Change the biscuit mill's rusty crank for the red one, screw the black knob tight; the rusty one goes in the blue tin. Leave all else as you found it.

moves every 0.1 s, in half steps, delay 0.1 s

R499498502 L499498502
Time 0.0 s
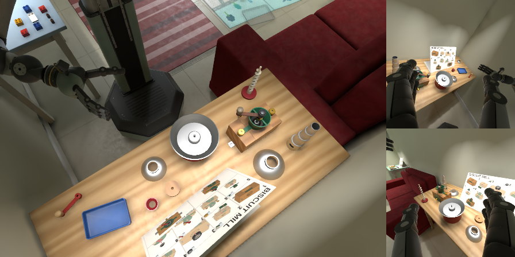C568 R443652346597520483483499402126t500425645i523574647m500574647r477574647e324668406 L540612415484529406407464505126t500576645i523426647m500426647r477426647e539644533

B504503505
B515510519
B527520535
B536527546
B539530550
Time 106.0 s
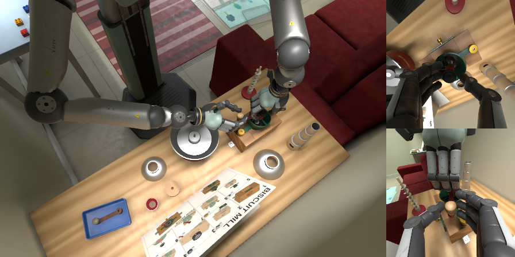C568 R544694348593531519519500402022t500479645i523519646m500519647r477519646e407637328 L566693350500600500600500507034t500527645i523475646m500475647r477475646e555601421

Re502506499 L499498506500386500500e494506495
L498498504501384502500e493504490
L498498504501384502500e494504492
L500496503500384500500e494500495
L499498506500384500500
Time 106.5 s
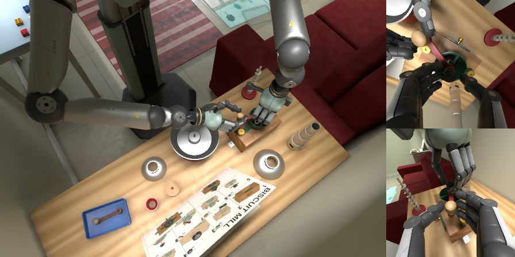C568 R543694348593531519519501402022t500479645i523519646m500519647r477519646e407638328 L566694350500600500540500592034t500527645i523475646m500475647r477475646e555601421

L501496504500384500500e494504495
L499500506500384500500e494500495
L498498504500388500500e494500495
L498498504498386501500
L499500506500390500500
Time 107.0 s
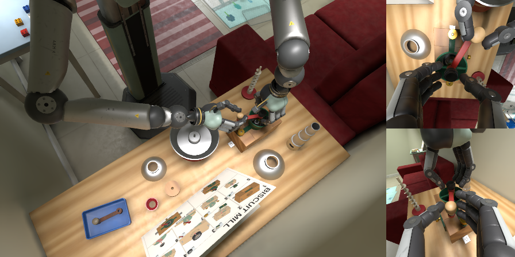C568 R543694348593531519519500402022t500479645i523519646m500519647r477519646e407638328 L566693350500600500438500578034t500527645i523475646m500475647r477475646e555601421

L500500507500426500500
L498498504500474500500e492500493
hold
hold
hold
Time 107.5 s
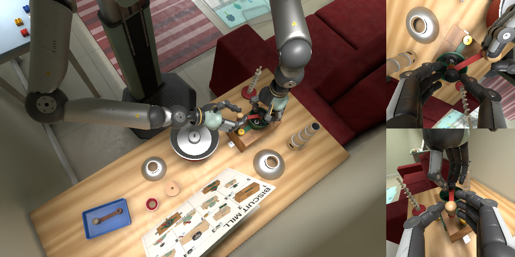C568 R543694348593531519519500402022t500479645i523519646m500519647r477519646e407638328 L565693350500600500410500544034t500527645i523475646m500475647r477475646e555603421

hold
L502498506t500497500i500503500m500504500r500503500
L502498506500502500500t500494500i500506500m500506500r500506500
L499498506500504500500t500495500i500504500r500504500
Lt500501500i500504500m500506500r500504500
L501498504500504500500t500502500i500504500m500505500r500504500
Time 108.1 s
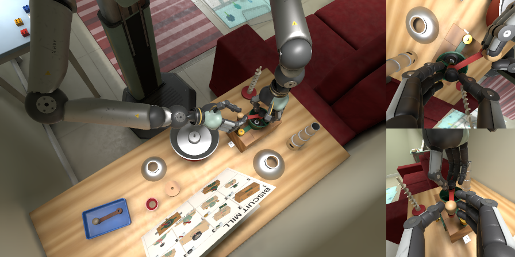C568 R544694348593531519519500402022t500479645i523519646m500519647r477519646e407638328 L566693351500600500411500546026t500524645i523479646m500479647r477479646e555603421

L501498504500506500500i500504500m500501500r500504500
L498498504498510501500t500493498i500502499m500503498r500502499
L498498504498520501500t500479493i500507497m500510496r500507497
L498498504499556498500t500468485i500513494m500517493r500513494e496482495
L498498504499594498500t500468483i500514494m500520492r500514494
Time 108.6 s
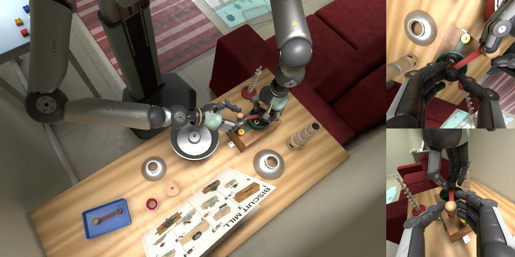C568 R544694348593531519519500402022t500479645i523519646m500519647r477519646e407638328 L566693351500600500416500554022t500522644i523484645m500482646r477484645e556603421

L500496503500610500500t500471484i500512496m500525490r500511496
L501496502500612500500t500473486m500528489
L498496501498612501500m500529488r500503500
L498496504498612501500m500530488
L498496504500614500500t500476487i500509496m500529488r500500501e485472491
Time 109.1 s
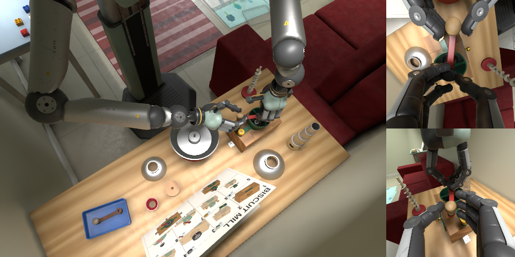C568 R544694348593531519519501402022t500479645i523519646m500519647r477519646e407638328 L566694351500600500498500600019t500516642i523491644m500479647r477499640e555596421

L496496505502616499500t500478489i500508497r500499501
L496496505502616499500t500480490i500507497m500527489r500498501
L496498508500616500500t500481492i500506498m500526491r500497501e491492495
L497498510500614500500t500483492i500504498r500497501e494502495
L497498510500612500500t500483493m500526490r500497501e492504493
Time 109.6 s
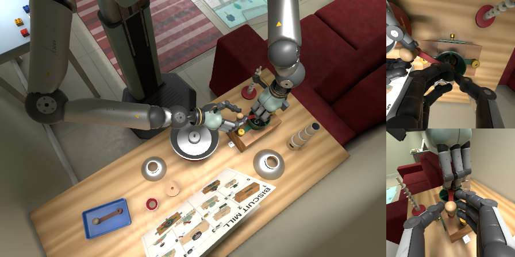C568 R544694348593531519519501402022t500479645i523519646m500519647r477519646e407638328 L566694350500600499588500548020t500516643i523492643m500478647r477498641e553589420

L499498511502616499500t500485493i500502499m500525491e496508495
L500498513500614497500t500485494r500498501e496512495
L500498513502614499500t500485494i500501500m500524491r500498501e498508497
L503498513502614499500t500486494r500498501e492506493
L505500514500612497500t500486494m500522492r500498501e498506497
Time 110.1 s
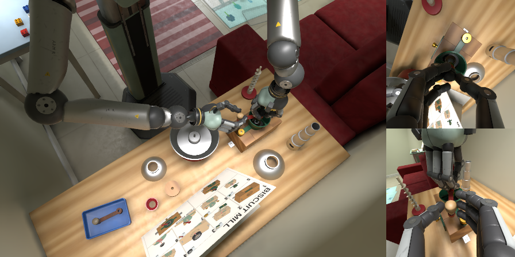C568 R543694347593531519519501402022t500479645i523519646m500519647r477519646e407638328 L565693349499600500583500444020t500517644i523492643m500479648r477494642e553589420

L507500512499614498500t500487495i500499500m500518494r500498501e498506497
L509500511499614498500t500488495r500498501e498508497
L509498511500614497500m500520492e494504495
L507498510500616497500t500489495i500499500e494504495
L508500507499612498500t500488495e498508497
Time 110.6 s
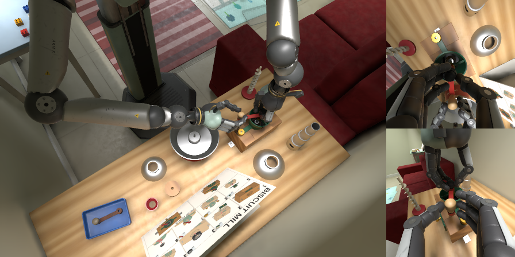C568 R543694348593531519519500402022t500479645i523519646m500519647r477519646e407638328 L565694350500600500489500401020t500518644i523492644m500480648r477492644e552589420

L508498504499614498500t500486494e496510495
L508498504499614498500t500484493i500501500m500521492r500501499e496510495
L507498502499614498500t500483493r500502499
L506498501499608498500t500481493i500503500m500523492r500503499
L504498502499570498500t500481492i500502499m500523491
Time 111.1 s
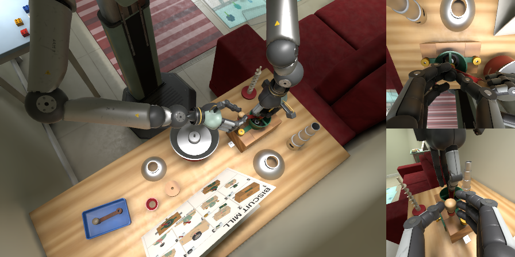C568 R544694348593531519519500402022t500479645i523519646m500519647r477519646e407638328 L565694351500600501407500463020t500518644i523492643m500481647r477493643e552589420

L503498500498526501500
L503498500498504501500t500484494i500501500m500518494r500500501
Lt500486495i500500501r500498501
L503498500t500489496i500499500m500514495
L503498500499496498500t500496499i500500499m500506499r500500499
